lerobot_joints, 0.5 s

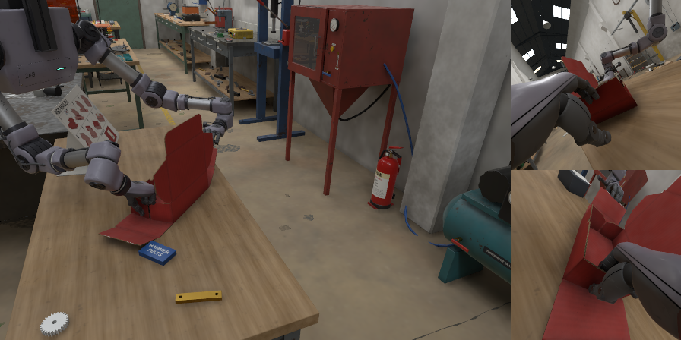R joints 22 -5 85 36 -93 -70, 528 -117 808, 4 8 -100, 22 97 9, 0, tips 13 38 124, 21 49 125, 5 52 125, -12 43 56, -28 40 50. L joints 32 27 53 102 -98 -88, 525 271 861, 4 -69 -73, -17 71 -68, 66, tips 15 -7 124, 24 -87 125, 5 -88 125, -11 -40 66, -27 -38 60. Torso joints 456. Base. Camera 1231 -862 1447, -35 82 -45, 92 39 1
{"right_j1.pos": 21.9, "right_j2.pos": -4.6, "right_j3.pos": 84.9, "right_j4.pos": 36.3, "right_j5.pos": -93.1, "right_j6.pos": -69.8, "right_grip.pos": 0, "right_thumb_x.pos": 13.4, "right_thumb_y.pos": 38.3, "right_thumb_z.pos": 123.6, "right_index_x.pos": 20.6, "right_index_y.pos": 49.1, "right_index_z.pos": 124.8, "right_middle_x.pos": 5.0, "right_middle_y.pos": 51.9, "right_middle_z.pos": 124.5, "right_ring_x.pos": -11.8, "right_ring_y.pos": 42.7, "right_ring_z.pos": 55.7, "right_little_x.pos": -27.7, "right_little_y.pos": 40.0, "right_little_z.pos": 50.2, "left_j1.pos": 31.7, "left_j2.pos": 26.6, "left_j3.pos": 52.9, "left_j4.pos": 102.2, "left_j5.pos": -97.6, "left_j6.pos": -88.5, "left_grip.pos": 69, "left_thumb_x.pos": 14.9, "left_thumb_y.pos": -6.6, "left_thumb_z.pos": 124.2, "left_index_x.pos": 24.1, "left_index_y.pos": -86.8, "left_index_z.pos": 125.1, "left_middle_x.pos": 5.0, "left_middle_y.pos": -87.8, "left_middle_z.pos": 125.2, "left_ring_x.pos": -11.3, "left_ring_y.pos": -40.3, "left_ring_z.pos": 66.0, "left_little_x.pos": -27.1, "left_little_y.pos": -37.8, "left_little_z.pos": 59.6, "t1.pos": 455.8, "forward.pos": 0.0, "left.pos": 0.0, "turn_left.pos": 0.0}

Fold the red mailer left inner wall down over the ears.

{"right_j1.pos": 21.8, "right_j2.pos": -4.5, "right_j3.pos": 83.7, "right_j4.pos": 36.3, "right_j5.pos": -92.5, "right_j6.pos": -70.1, "right_grip.pos": 0, "right_thumb_x.pos": 17.9, "right_thumb_y.pos": 65.3, "right_thumb_z.pos": 111.6, "right_index_x.pos": 19.5, "right_index_y.pos": 35.4, "right_index_z.pos": 118.4, "right_middle_x.pos": 5.0, "right_middle_y.pos": 39.7, "right_middle_z.pos": 118.2, "right_ring_x.pos": -11.6, "right_ring_y.pos": 42.7, "right_ring_z.pos": 55.6, "right_little_x.pos": -27.3, "right_little_y.pos": 39.4, "right_little_z.pos": 50.9, "left_j1.pos": 28.9, "left_j2.pos": 21.2, "left_j3.pos": 56.9, "left_j4.pos": 106.7, "left_j5.pos": -93.9, "left_j6.pos": -86.4, "left_grip.pos": 69, "left_thumb_x.pos": 15.0, "left_thumb_y.pos": -6.4, "left_thumb_z.pos": 124.2, "left_index_x.pos": 24.2, "left_index_y.pos": -87.0, "left_index_z.pos": 125.1, "left_middle_x.pos": 5.0, "left_middle_y.pos": -87.7, "left_middle_z.pos": 125.2, "left_ring_x.pos": -11.4, "left_ring_y.pos": -40.4, "left_ring_z.pos": 66.1, "left_little_x.pos": -27.4, "left_little_y.pos": -37.9, "left_little_z.pos": 59.1, "t1.pos": 455.4, "forward.pos": -0.1, "left.pos": 0.0, "turn_left.pos": 0.0}
